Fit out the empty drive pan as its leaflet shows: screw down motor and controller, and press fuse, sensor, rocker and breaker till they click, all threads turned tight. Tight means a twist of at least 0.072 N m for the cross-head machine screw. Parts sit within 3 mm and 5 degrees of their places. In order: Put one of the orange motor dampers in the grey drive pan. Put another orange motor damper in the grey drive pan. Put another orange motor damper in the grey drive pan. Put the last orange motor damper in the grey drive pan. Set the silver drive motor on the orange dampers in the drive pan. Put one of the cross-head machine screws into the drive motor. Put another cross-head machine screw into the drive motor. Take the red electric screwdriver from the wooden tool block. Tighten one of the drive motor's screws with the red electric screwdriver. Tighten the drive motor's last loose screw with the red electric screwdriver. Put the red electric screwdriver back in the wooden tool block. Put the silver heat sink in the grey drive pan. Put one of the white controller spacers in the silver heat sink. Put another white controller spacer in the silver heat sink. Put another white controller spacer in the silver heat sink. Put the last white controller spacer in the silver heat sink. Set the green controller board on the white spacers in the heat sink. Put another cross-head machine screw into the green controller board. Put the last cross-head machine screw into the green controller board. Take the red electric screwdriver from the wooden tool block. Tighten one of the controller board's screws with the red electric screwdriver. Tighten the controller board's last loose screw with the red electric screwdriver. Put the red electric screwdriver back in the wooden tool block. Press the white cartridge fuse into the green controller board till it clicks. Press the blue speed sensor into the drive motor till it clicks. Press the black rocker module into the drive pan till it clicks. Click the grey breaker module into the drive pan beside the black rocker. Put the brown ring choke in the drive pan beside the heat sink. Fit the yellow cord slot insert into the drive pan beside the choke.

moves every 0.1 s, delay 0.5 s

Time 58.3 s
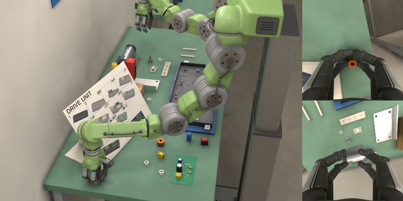C538 R487754743500600500455500411027t518479647i518522647m482521646r482479646e537718690 L442808525500600500448500415004t518511645i518491644m482483647r482517647e518743538

Lt500504501i500496502m500506498r500494498
hold
Lt500499499i500501499m500511496r500489496
Lt500495498i500507497m500515494r500485494
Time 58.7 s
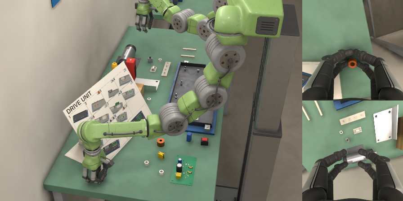C538 R487754743500600500455500411027t518479647i518522647m482521646r482479646e537718690 L442808525500600500448500415000t518508644i518495643m482483647r482517647e518743538

hold
Li500504498
Lt500500501i500499500m500511497r500489497
Lt500503502i500495502m500506499r500494499
Lt500503501
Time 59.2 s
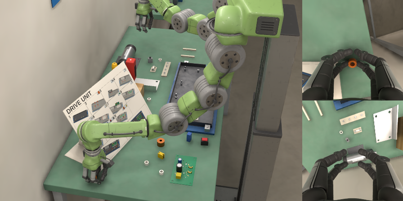C538 R487754743500600500455500411027t518479647i518522647m482521646r482479646e537718690 L442808525500600500448500415000t518509644i518494644m482483647r482517646e518743538

Lt500499499i500501499m500511496r500489496
Lt500495498i500507497m500515494r500485494
Lt500495498m500515494
hold
Lt500501500i500499500m500511496r500489496
Lt500503501i500495502m500506498r500494498
